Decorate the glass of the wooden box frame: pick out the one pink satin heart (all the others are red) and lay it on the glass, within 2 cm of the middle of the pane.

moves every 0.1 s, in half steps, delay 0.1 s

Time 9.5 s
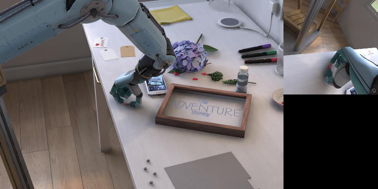C533 R485710561500600500412500548012t517527606i518566607m506544574r490541566l479539559e468593498

R498508496t500503500
Ri500496501
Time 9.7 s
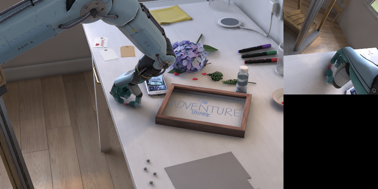C533 R485710561500600500412500548010t517529606i518564607m506544574r490541566l479539559e468593498

Rt500503501
Rt500503501i500496501
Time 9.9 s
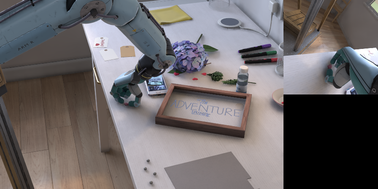C533 R485710561500600500412500548008t517531606i518563607m506544574r490541566l479539559e468593498

hold
Rt500503500i500496501
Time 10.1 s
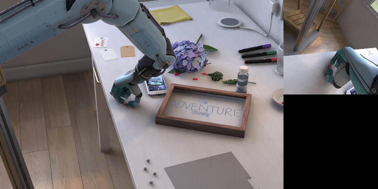C533 R485710561500600500413500548006t517532606i518562607m506543574r490541566l479539559e468593498

Ri500496501
Rt500503500
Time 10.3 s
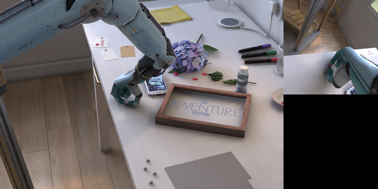C533 R485710561500600500413500548004t517533606i518560607m506543574r490541566l479539559e468593498

Rt501500499i500499500m500500499r500500499
Rt501502498i501497499m500500497r500500497l500501498
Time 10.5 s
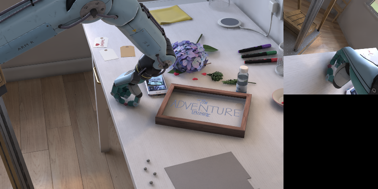C533 R485710561500600500413500548003t517534606i518560607m506543574r490541566l479539559e468593498

Rt501503498i501496498l501500497
Rm500500497r500500497l501501497
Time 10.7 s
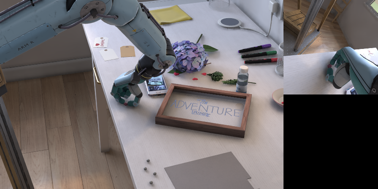C533 R485710561500600500413500548004t517533606i518560606m506544573r490541565l479539559e468593498

Rt500504498m500500497r500500497l501501498
Rt500504499m500500497l501500498
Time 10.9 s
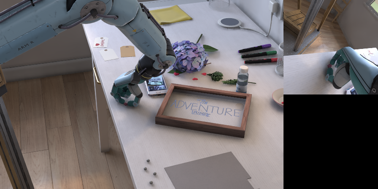C533 R485711561500600500413500548004t518534605i519560606m506544571r490541563l479539557e468593498

Rm500500497r500500497l500500498
hold
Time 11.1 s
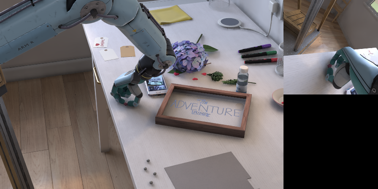C533 R485711561500600500413500548003t517534605i519560606m506544569r490541562l479540555e468593498

Rm500500497r500501497l500500498
hold
Rm500500497r500501497l500501498
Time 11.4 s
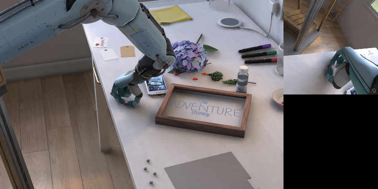C533 R485711561500600500413500548003t517534605i519560606m506544567r490541559l479540554e468593498

hold
hold
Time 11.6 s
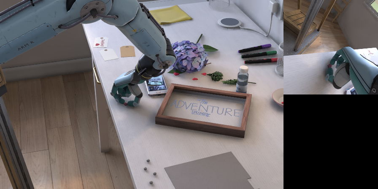C533 R485711561500600500413500548003t517534605i519560606m506544565r490541557l478540552e468593498

Rm500501498r500501499l500501499
hold
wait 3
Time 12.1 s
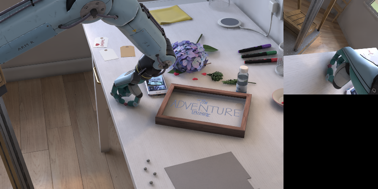C533 R485711561500600500413500548004t517534605i519560606m506545563r490542556l478542551e468593498

hold
R501504496
R501500496
R501492496
R500484497
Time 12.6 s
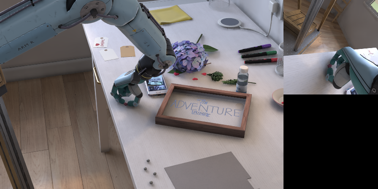C533 R485711561500600500413500548004t517534606i518560606m506545563r490542556l478542551e468593498

R498474499
R497464500
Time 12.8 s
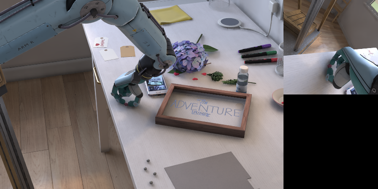C533 R486710561500600500412500548004t517534606i519560607m506545563r490542556l478542551e468593498

R498458499
R498456499
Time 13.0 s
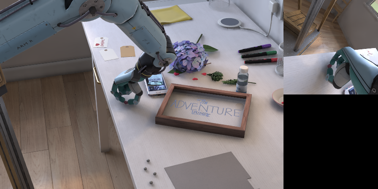C533 R485708561500600500412500548004t517534606i519560607m506545563r490542556l478542551e467591498

R498466499
hold
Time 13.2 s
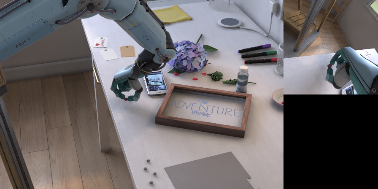C533 R485705561500600500412501548004t517534606i519560607m506545562r490542556l478542551e466589497

hold
hold
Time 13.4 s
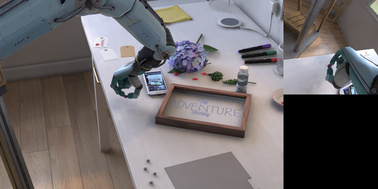C533 R485702561500600500412501548004t517534606i519560607m506545562r490542556l478542551e466588497

hold
R521480495504502498500
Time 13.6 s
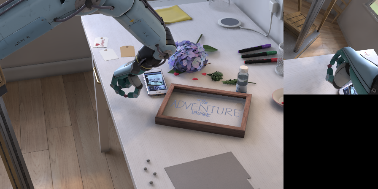C533 R485702561500600500412500548004t517534606i519560607m506545562r490542556l478542551e466588497

R547464490506506495500
R584454480513512490500e503494465
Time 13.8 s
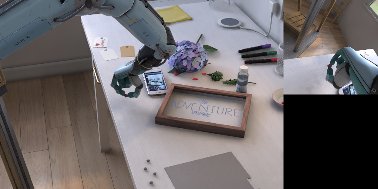C533 R487701561501600500413500549004t517534606i519560607m506545562r490542556l478542551e466588496

R612456473518516486500e507500453
R634466467526522482500e517514440
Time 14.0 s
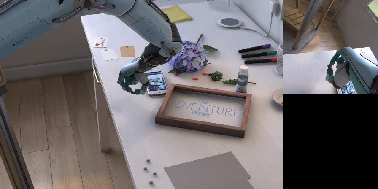C533 R493698559503600503414501551004t517534606i519560607m506545562r490542556l478542551e466587494

R649476463531524478500
R655488463533528475500
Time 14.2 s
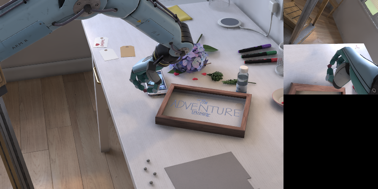C533 R504695557508599510417501556004t517534606i519560607m506545562r490542556l478542551e466587490

R657498462535528473500
R655510463532528474500
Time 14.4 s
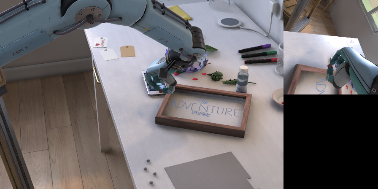C533 R516694555516597517422501562004t517534606i519560607m506545562r490542556l478542551e469590484

R646522464529524477500
R625532468523518482500
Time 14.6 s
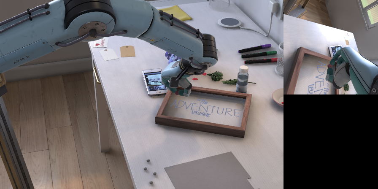C533 R528695552523594524426501568004t517534606i519560607m506545562r490542556l478542551e471595479

R602542473515514486500
R567544483509508492500
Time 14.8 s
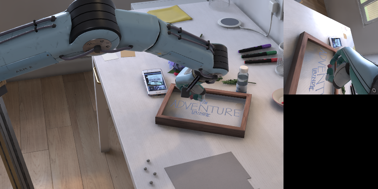C533 R539698550529591529430500571004t517534606i519560607m506545562r490542556l478542551e474602475

R539542491
R517530497
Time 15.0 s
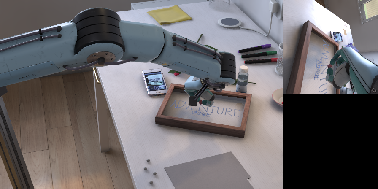C533 R544701548531590530431500573004t517534606i519560607m506545562r490542556l478542551e476608474

hold
hold
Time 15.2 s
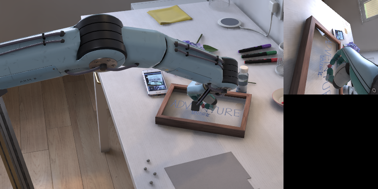C533 R546704548532590530432500573004t517534606i519560607m506545562r490542556l478542551e477611474

R498502499
hold
